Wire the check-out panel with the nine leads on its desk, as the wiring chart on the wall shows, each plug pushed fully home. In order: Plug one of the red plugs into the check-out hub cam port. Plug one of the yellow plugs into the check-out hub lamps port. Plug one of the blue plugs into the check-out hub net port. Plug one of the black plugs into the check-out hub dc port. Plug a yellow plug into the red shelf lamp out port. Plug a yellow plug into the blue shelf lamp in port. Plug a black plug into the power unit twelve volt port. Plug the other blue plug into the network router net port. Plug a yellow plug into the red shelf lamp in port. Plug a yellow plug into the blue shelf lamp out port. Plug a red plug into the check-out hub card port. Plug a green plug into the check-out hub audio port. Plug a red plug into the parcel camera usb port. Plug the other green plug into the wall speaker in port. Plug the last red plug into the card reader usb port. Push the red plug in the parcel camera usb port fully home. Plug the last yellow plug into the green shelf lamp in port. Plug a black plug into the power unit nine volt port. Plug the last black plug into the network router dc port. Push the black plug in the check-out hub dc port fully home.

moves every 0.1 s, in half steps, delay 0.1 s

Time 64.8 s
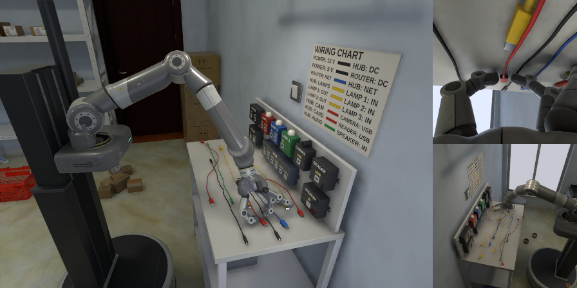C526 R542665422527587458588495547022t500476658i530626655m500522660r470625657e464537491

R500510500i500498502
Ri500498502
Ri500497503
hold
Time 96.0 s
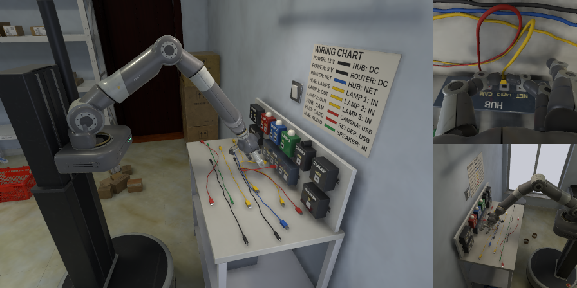C526 R554655509551586506483503598008t500481659i530592677m500512661r470592677e454522494

hold
hold
Ri500514492r500513494
Rr500514492
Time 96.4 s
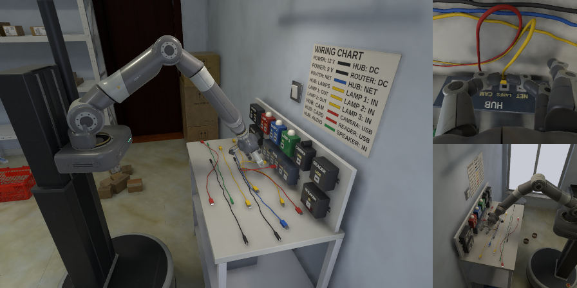C526 R554655509551586506483503598008t500481659i530594677m500512661r470594676e454522494

Ri500514492r500514492
Ri500514491r500514491
Ri500513491r500513491
Ri500512491r500513490
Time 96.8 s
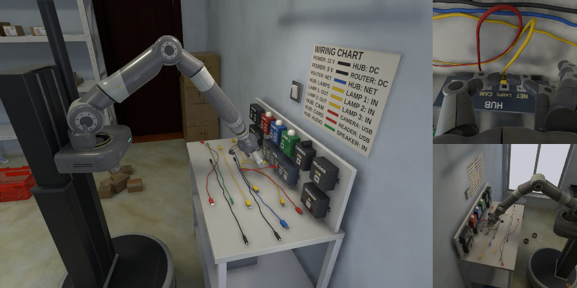C526 R554655509551586506483503598008t500481659i530613666m500512661r470613666e454522494

Ri500509493r500511491
Ri500507495
hold
hold
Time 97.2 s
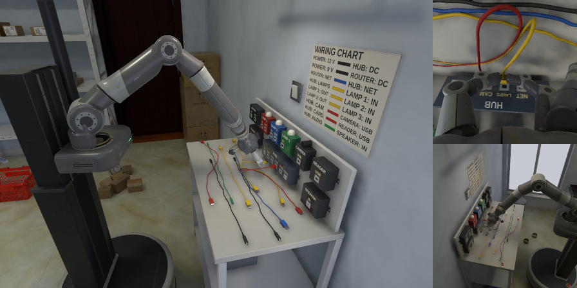C526 R554655509551586506483503598008t500481659i530625656m500512661r470626656e454522494

R504500503501502490500
R511498507500504482500
R515498506
R515500504500502496500
